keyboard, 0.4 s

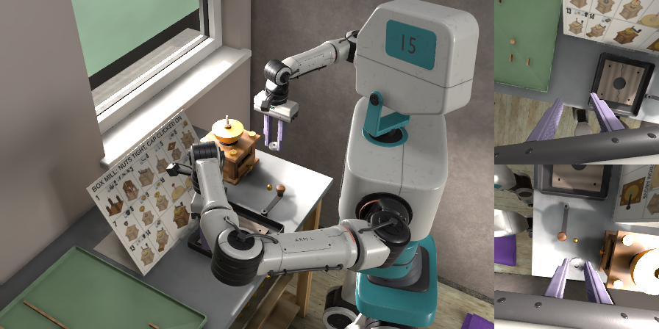R 89 1052 1333, 0 100 0, -83 0 55, 33. L -91 1017 919, 0 100 0, 19 0 98, 61. Base. Camera 1215, 0 65 76, 100 0 0

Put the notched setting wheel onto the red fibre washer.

R> a67 r43 w37 x10
